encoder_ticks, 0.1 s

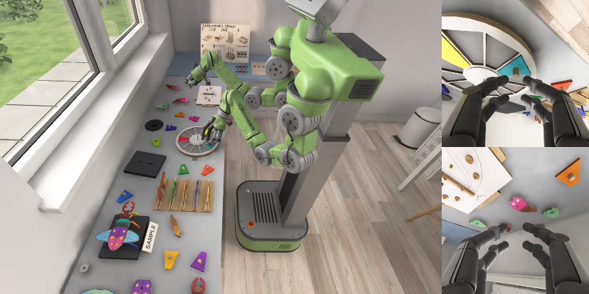R joints 27 -24 86 66 139 106 65, 531 -460 158, 50 -40 -77, 61 79 0, 24, tips 18 -20 146, 18 20 147, -18 20 147, -18 -20 147. L joints -55 -14 55 82 80 152 94, 414 -45 59, 47 26 -84, -50 87 -1, 23, tips 18 20 147, 18 -19 147, -18 -18 146, -18 18 147. Torso joints 573. Base. Camera 355 803 840, -1 -72 -70, -100 0 2
2352,1770,3024,2794,3630,3254,2790,24,18,-20,146,18,20,147,-18,20,147,-18,-20,147,1422,1894,2676,2978,2961,3780,3115,23,18,20,147,18,-19,147,-18,-18,146,-18,18,147,573,0,0,2048

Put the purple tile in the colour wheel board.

2352,1770,3025,2794,3630,3255,2789,24,18,-20,147,18,20,147,-18,20,147,-18,-20,147,1425,1869,2788,2923,2891,3850,3030,25,18,20,147,18,-21,147,-18,-21,146,-18,20,147,573,0,0,2048
